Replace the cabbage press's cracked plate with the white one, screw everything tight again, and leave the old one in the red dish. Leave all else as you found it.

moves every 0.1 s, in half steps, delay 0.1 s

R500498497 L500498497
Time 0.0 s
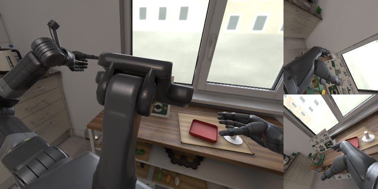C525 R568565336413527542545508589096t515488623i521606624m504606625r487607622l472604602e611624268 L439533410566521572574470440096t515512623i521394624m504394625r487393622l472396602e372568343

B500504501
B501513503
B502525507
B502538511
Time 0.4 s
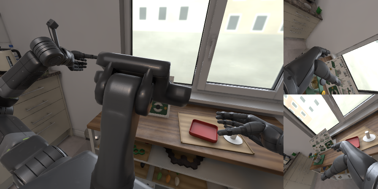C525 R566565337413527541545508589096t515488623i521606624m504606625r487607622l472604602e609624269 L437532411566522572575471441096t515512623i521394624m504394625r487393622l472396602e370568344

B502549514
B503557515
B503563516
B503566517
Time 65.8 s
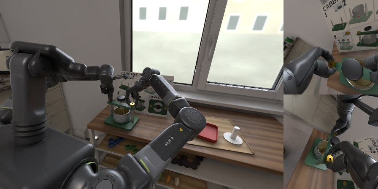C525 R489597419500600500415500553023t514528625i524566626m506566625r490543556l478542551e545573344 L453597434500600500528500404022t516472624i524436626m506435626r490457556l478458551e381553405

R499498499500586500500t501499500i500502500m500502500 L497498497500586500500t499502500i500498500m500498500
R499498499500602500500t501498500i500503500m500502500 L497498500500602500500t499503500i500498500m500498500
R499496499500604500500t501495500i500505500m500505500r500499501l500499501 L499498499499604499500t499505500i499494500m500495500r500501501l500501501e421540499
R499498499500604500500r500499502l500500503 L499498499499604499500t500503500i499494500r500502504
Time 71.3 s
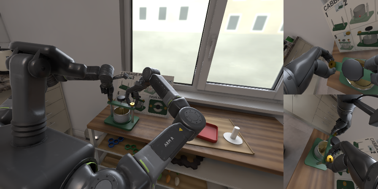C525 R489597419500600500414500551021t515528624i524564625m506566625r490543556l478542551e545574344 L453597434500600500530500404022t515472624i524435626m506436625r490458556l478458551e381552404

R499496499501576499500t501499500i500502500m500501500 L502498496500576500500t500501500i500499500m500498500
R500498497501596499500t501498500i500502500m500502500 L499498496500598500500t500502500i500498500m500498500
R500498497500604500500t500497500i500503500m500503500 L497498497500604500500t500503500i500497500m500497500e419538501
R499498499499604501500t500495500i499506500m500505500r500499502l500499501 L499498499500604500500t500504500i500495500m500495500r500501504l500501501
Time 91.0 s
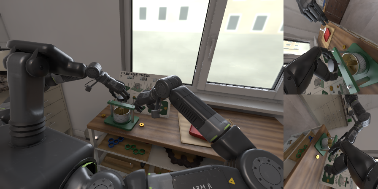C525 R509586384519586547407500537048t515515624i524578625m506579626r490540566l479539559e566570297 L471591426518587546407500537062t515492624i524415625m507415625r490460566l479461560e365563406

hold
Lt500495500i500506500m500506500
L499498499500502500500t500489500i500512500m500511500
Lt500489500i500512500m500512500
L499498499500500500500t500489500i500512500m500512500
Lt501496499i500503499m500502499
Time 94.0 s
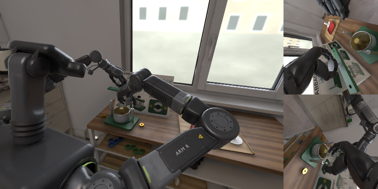C525 R484587406519586547407500538048t515515624i524578625m506579626r490540566l479539559e556562325 L465579456519587546407500538043t515483624i524425625m507425625r490457556l478458551e373563407

R437532577e446502577 L493496528501498499500
R452552569 L497498514
R466564558
R483572537
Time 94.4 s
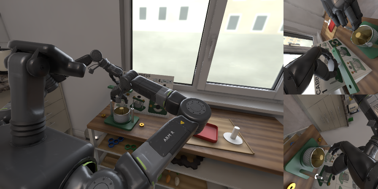C525 R472595420519586547407500538048t515515624i524578625m506579626r490540566l479539559e545562340 L463579461519587546407500537043t515483624i524425625m507425625r490457556l478458551e375563408

R495568524
R502556511 L500494497
R503544506
R501530501
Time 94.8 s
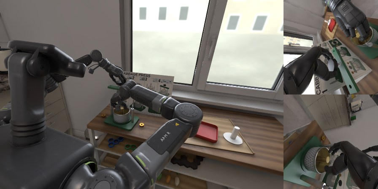C525 R470608426519586547407500538048t515515624i524578625m506579626r490540566l479539559e543570345 L463579461519587546407500537043t515483624i524425625m507425625r490457556l478458551e375563408

R503520500
R501508499
R501502499e499498501
hold
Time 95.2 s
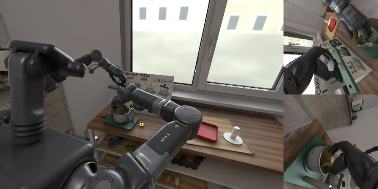C525 R471612426519586547407500537048t515515624i524578625m506579626r490540566l479539559e543573345 L463579461519587546407500537043t515483624i524425625m507425625r490457556l478458551e375563408

hold
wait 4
R502498496
L502494496
hold
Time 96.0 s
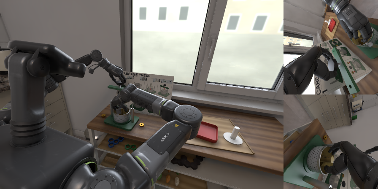C525 R471612426519586547407500537048t515515624i524578625m506579626r490540566l479539559e544572345 L463579461519587546407500537043t515483624i524425625m507425625r490457556l478458551e375563408

hold
L499496499
Rt500503500i500497500m500497500
Rt500509500i500492500m500491500
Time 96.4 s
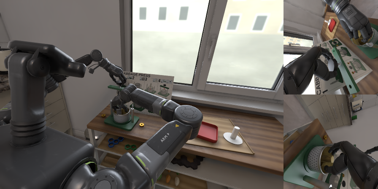C525 R471613426519586547407500537048t515515624i524578625m506579626r490540566l479539559e544572345 L464579461519587546407500537043t515483624i524425625m507425625r490457556l478458551e375563408

Rt500512500i500488500m500487500
Rt500511500i500488500m501487500
Rt500511500i499489500
Rt500503500i499495500m500494500
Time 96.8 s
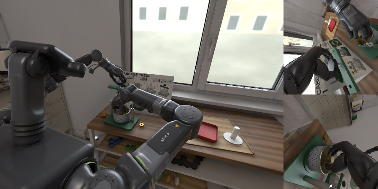C525 R471613426519586547407500537025t515526624i524567625m506566626r490540566l479539559e544572345 L464579461519587546407500537043t515483624i524425625m507425625r490457556l478458551e375563408

Rt500502499i499499499m500497498
Rt501508497i499497498m499495497r500500498l500500499
Rt502515496i499494498m499494497r500500497l500500497
Rt502516495i499493498m500493497l501500497
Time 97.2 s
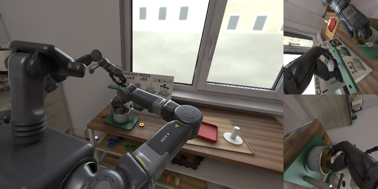C525 R471613426519586547407500537021t515527624i523564625m506563625r490540565l479539559e544572345 L464579461519587546407500537043t515483624i524425625m507425625r490457556l478458551e375563408

Rm500492497r500500497
Rt501515496i499492498r500500497l501501498
R500496497l500500498
R500490497r500500497l500500498
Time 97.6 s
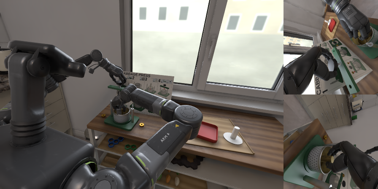C525 R471613426519586547407500537019t515529624i524564625m506563625r491540562l479539556e544572345 L464579461519587546407500537043t515483624i524425625m507425625r490457556l478458551e375563408

R500482497l500500498
R499460499r500501497l500501498
R499440499
R500412497
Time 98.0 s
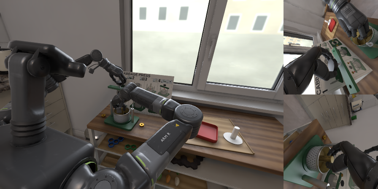C525 R471609426519586547407500537019t515529624i524563625m506563625r491540558l479540553e543571345 L464579461519587546407500537043t515483624i524425625m507425625r490457556l478458551e375563408

R502396496r499501499l500501499e486452499
R506384495e485448498
R519388494e492456491
R550414489500502500500t500515496r500501499l500501499e509470478
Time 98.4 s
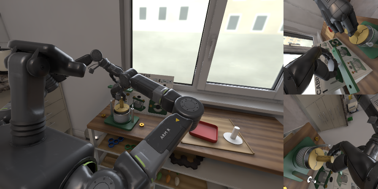C525 R472590426519586547407500537019t515529624i524563625m506563625r490541557l478541552e541562344 L464579461519587546407500537043t515483624i524425625m507425625r490457556l478458551e375563408

R581442485500504500500
R606468482500506500500
R611486479500506500500
R614498477500506500500e546522447
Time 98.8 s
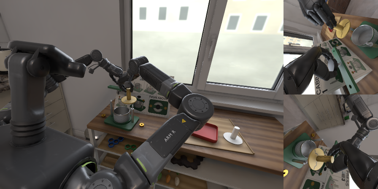C525 R486577424520586547408500539019t515529624i524563625m506563625r490542556l478542551e546558337 L464579461519587546407500537043t515483624i524425625m507425625r490457556l478458551e375563408

R613502478500506500500e540520449
R613502478499506499500e536522451
R610506481499506499500e530524456
R610506481500506500500e527522456
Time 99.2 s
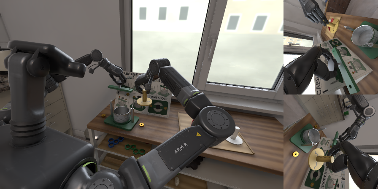C525 R509577420522586546410500543019t514529624i524563625m506563625r490542556l478542551e555563326 L464579461519587546407500537043t515483624i524425625m507425625r490457556l478458551e375563408

R610508478500506500500e524524459
R613512478500506500500e521524461
R611510479e515516470
R610508481499504499500
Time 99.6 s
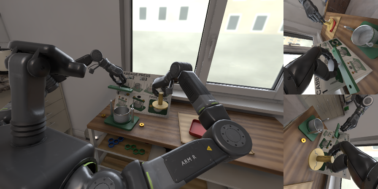C525 R533580416523586545412500547019t514529624i524563625m506563625r490542556l478542551e561568317 L464579461519587546407500537043t515483624i524425625m507425625r490457556l478458551e375563408

R608508479499506499500
R608510479500506500500
R610510481500506500500
R610508481e500504494
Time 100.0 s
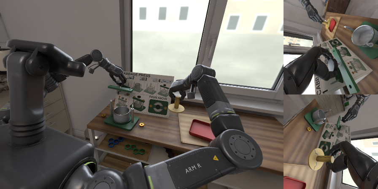C525 R556582412525586544413500550019t514529624i524563625m506563625r490542556l478542551e563571312 L464579461519587546407500537043t515483624i524425625m507425625r490457556l478458551e375563408

R608510479500504497500e500498506
R608508479500506497500e495496510
R607510480
R600524482500506500500
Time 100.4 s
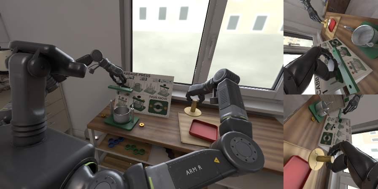C525 R579585408526586543415500552019t514529624i524563625m506563625r490542556l478542551e564571311 L464579461519587546407500537043t515483624i524425625m507425625r490457556l478458551e375563408

R588544484
R558560490
R530566494500502497500
R509558495
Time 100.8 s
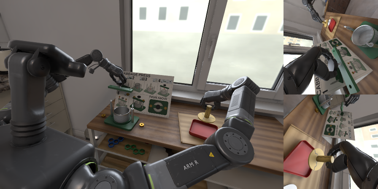C525 R597594406527586543416499554019t514529624i524563625m506563625r490542556l478542551e562573317 L464579461518587546407500537043t515483624i524425625m507425625r490457556l478458551e375563408

R500548494
R496534498 Lt504463488
R496522498
R494508500
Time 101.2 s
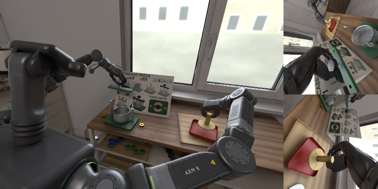C525 R599605405528586542417500555019t514529624i524563625m506563625r490542556l478542551e564579314 L464579461519587547407500537043t515483624i524425625m507425625r490457556l478458551e375563408

R496500498
hold
hold
hold
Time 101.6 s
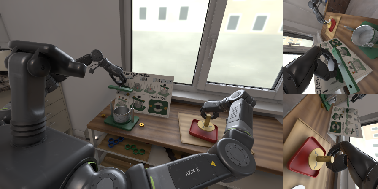C525 R599606405528586542417500555019t514529624i524563625m506563625r490542556l478542551e564580313 L464579461519587546407500537043t516483624i524425625m507425625r490457556l478458551e375563408

R496496498
R493496498 L497496497
hold
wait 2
R496516498e501500501
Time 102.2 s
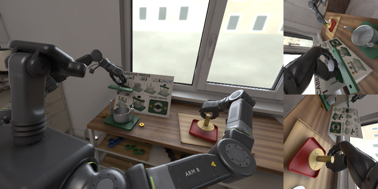C525 R598606405528586542417500555019t514529624i524563625m506563625r490542556l478542551e564580313 L464579461519587546407500537043t516483624i524425625m507425625r490457556l478458551e375563408

R496534498
R497538497
R497526497
R497516500
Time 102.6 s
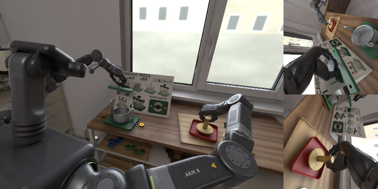C525 R598612405528586542417500555019t514529624i524563625m506563625r490542556l478542551e564581311 L464579461519587546407500537043t516483624i524425625m507425625r490457556l478458551e375563408

R496510498
hold
hold
hold
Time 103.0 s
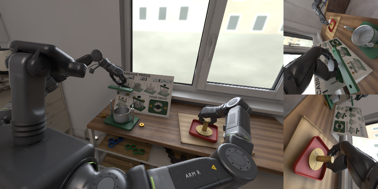C525 R598615405528586542417500555019t514529624i524563625m506563625r490542556l478542551e565583311 L464579461519587546407500537043t516483624i524425625m507425625r490457556l478458551e375563408

Rt501508498i500496499m500496499
Rt500499500i500499500m500499500
R497494500i500501500m500501500
Rt500499500i500502500m500502500
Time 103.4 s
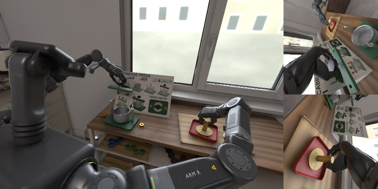C525 R598615405528586542417500555021t515527624i524564625m506563626r490542556l478542551e565583311 L464579461519587546407500537043t516483624i524425625m507425625r490457556l478458551e375563408

Rt500499500i500503500m500503500
R497492497t500498500i500503500m500503500
R497472497t500492500i500508500m500509500r500500503l501498502
R500450497t500489500i500512500m500512500r500499504l500499503
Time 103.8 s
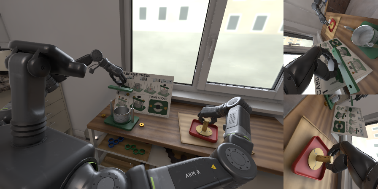C525 R598614405528586542416500555027t514525624i524567625m506567626r490542556l478542551e564583311 L464579461519587546407500537043t516483624i524425625m507425625r490457556l478458551e375563408

R510436493500504500500r500498507l501498506
R525438488500510500500l500499504
R533456486501522499500r500500504
R533476486501532499500r500500502l500500502
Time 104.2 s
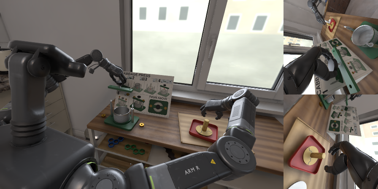C525 R602603404530586541419500559048t514515624i524578625m506578626r490540563l478540557e564578313 L464579461519587546407500537043t516483624i524425625m507425625r490457556l478458551e375563408

R539490483500536497500r500500502
R548494481500536497500r500500502l500500502
R552496480503536497500
R553496478503538497500
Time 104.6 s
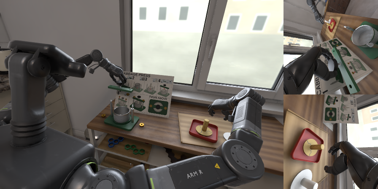C525 R612601401540586533436501577049t514515624i524578625m506578626r490540566l478540559e565577309 L464579461519587546407500537043t516483624i524425625m507425625r490457556l478458551e375563408

R552496480502538496500l501499501e503492492
R552496482500538497500e497486497
R549496482501536499500e498492504
R545498483503536497500
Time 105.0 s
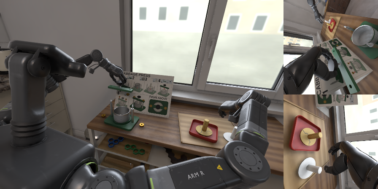C525 R624602397549585521459501591049t514515624i524578625m506578626r490540566l479539560e565576307 L464579461519587547407500537043t516483624i524425625m507425625r490457556l478458551e375563408

R540506485502534496500
R533514489500528497500
R524532491500518497500
R517548492
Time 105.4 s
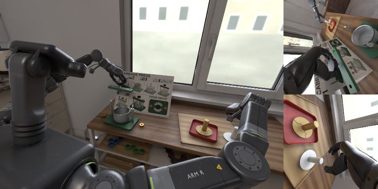C525 R632604394553584511480500598049t514515624i524578625m506578626r490540566l479539560e565576307 L464579461519587546407500537043t516483624i524425625m507425625r490457556l478458551e375563408

R509552492
R502540496
R496526498 Lt502463488m499519494
R496516498
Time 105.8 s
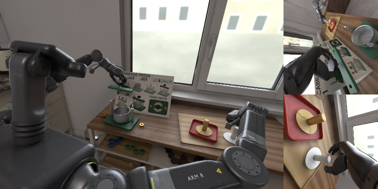C525 R634614393554584510481500598049t514515624i524578625m506578626r490540566l479539560e566580306 L464579461518587546407500537043t516483624i524425625m507425625r490457556l478458551e375563408

R496508498
hold
hold
hold
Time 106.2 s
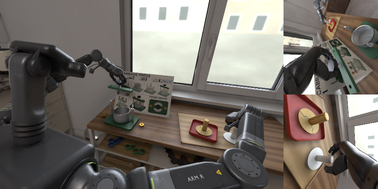C525 R634616393554584510481500598049t514515624i524578625m506578626r490540566l479539560e566582305 L464579461519587546407500537043t515483624i524425625m507425625r490457556l478458551e375563408

R496496496t501506500i500494500m500493499
Rt501511500i500488500m500488499
R493496495t500512500i500488500m500487500
Rt500511500i500487500m500488500
R494496497t500510500i500494500m500495500
